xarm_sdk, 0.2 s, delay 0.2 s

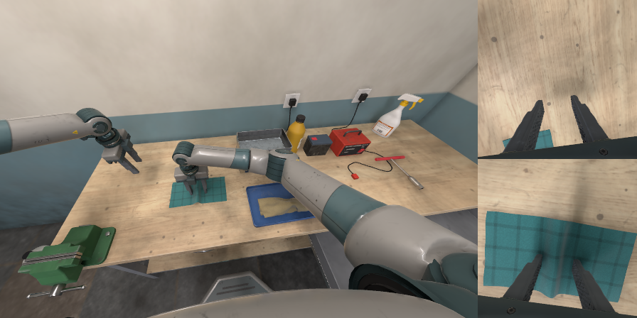R 547 126 914, 0 0 -100, 0 -100 0, 56. L 643 379 1032, 14 0 -99, 99 0 14, 50. Base. Head -8 48. Camera 133 -8 1581, 66 -9 -75, -14 -99 0
right.set_servo_cartesian([547.0, 125.8, 913.9, -180.0, -0.3, 0.2])
right.set_gripper_position(369)
left.set_servo_cartesian([643.4, 378.7, 1031.5, 171.9, 0.0, 90.2])
left.set_gripper_position(335)
base.move(0.0, 0.0, 0.0)
head.move(-8.0, 48.1)

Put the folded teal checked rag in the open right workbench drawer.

right.set_servo_cartesian([546.9, 124.9, 908.8, -180.0, -0.2, 0.2])
right.set_gripper_position(321)
left.set_servo_cartesian([643.7, 378.7, 1031.6, 171.9, 0.0, 90.2])
